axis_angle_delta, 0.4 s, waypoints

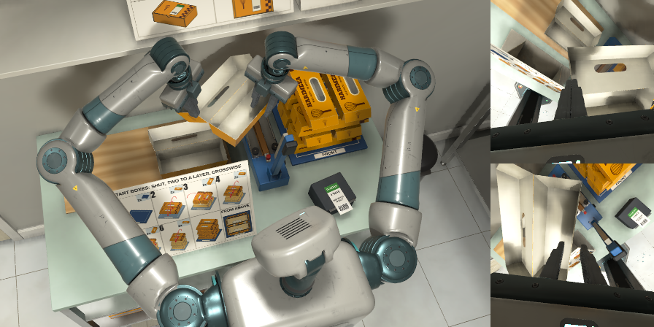R 570 -79 463, 11 8 -99, -77 -63 -14, 34. L 599 105 463, 6 -17 -98, 72 -67 16, 0. Base. Camera -165 203 1578, 45 -15 -88, -26 -97 3

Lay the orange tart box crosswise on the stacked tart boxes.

right position: 0.4 0.4 -3.5; rotation: -0.94 0.29 0.16 1.0
left position: 0.0 -0.1 0.0; rotation: -0.96 -0.27 0.00 0.1
base: 0.0 0.0 0.0
